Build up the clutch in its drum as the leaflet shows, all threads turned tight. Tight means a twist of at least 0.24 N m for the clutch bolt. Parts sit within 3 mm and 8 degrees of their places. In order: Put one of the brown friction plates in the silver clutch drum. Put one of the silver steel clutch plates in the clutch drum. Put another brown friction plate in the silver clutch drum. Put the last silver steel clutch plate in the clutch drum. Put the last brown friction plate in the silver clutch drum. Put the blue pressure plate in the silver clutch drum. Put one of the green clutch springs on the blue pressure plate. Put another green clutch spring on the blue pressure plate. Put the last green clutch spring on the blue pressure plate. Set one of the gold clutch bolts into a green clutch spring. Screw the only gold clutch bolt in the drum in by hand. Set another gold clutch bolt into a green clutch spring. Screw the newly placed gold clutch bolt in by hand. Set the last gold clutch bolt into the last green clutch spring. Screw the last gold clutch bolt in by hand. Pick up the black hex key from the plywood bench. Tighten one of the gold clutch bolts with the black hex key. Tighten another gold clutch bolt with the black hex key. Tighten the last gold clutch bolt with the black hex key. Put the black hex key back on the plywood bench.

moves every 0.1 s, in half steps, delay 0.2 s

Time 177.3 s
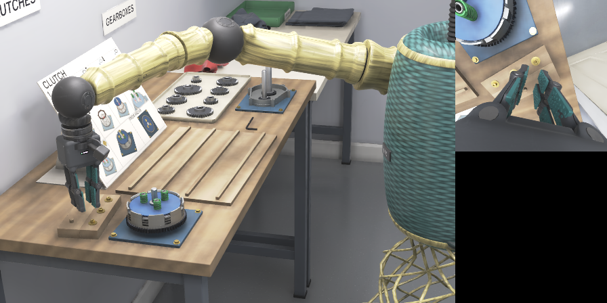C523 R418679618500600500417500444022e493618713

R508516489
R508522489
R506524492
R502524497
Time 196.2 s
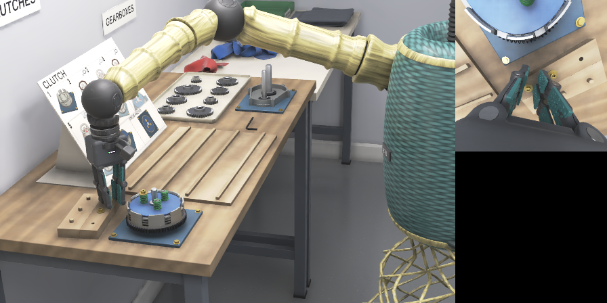C523 R430686635500600500415500448020e494609735

hold
hold
hold
hold
hold
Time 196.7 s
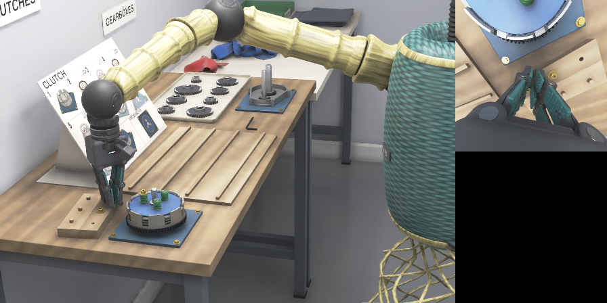C523 R430686635500600500415500448008e494609735

R500486500
R502474501
R502462501
R501456498
R501448498
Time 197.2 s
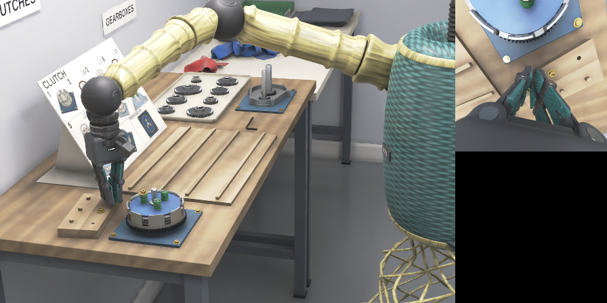C523 R430683635500600500415500448008e495608735

R502446497500498500500
R510456493500492500500
R522466484500484500500
R544458463500468500500
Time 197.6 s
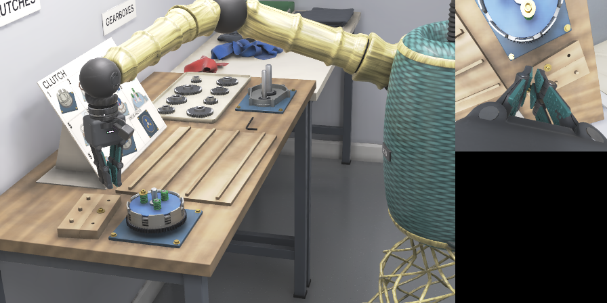C523 R430672634500600500415500447008e496604735

R568448441502452501500e512468477
R589460426502444501500e511472468
R596482420501442498500e507486468
R589504426501446498500
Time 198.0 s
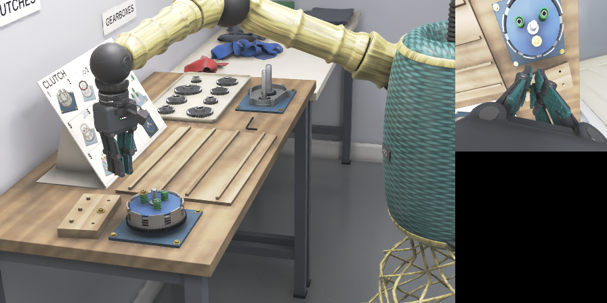C523 R439663627499600500430500429008e498598732

R576514437500454497500
R554516458498468499500
R531516475498480499500
R513510489
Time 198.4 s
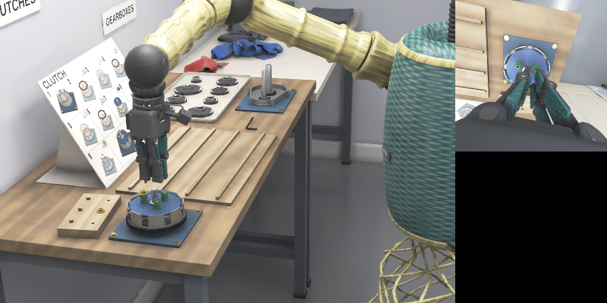C523 R459662612500600501463500407008e499597725

hold
R500498500500500500500
hold
R500500500
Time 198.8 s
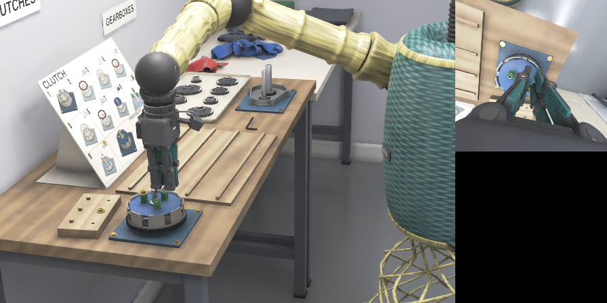C523 R463664608500600500472500404008e499598724

R500506500
R500514500
R500522500
R500524500
R500520500
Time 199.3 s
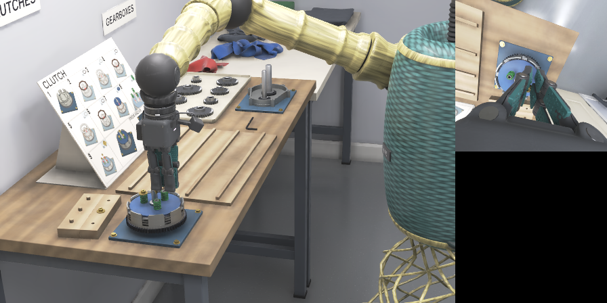C523 R463666608500600500472500404008e498599724

R500516500
R500510500
R500506500
hold
